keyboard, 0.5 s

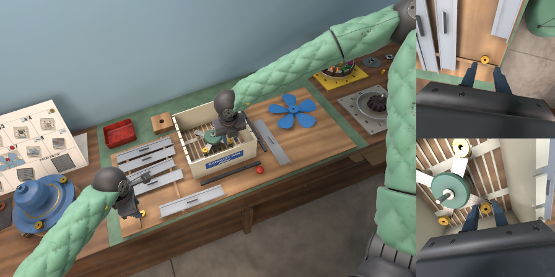R -5 799 559, 1 100 1, 97 -1 23, 31. L -337 797 297, 0 100 1, 34 1 -94, 37. Base. Camera 879, -9 81 58, 99 11 0

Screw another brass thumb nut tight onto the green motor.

R> q58
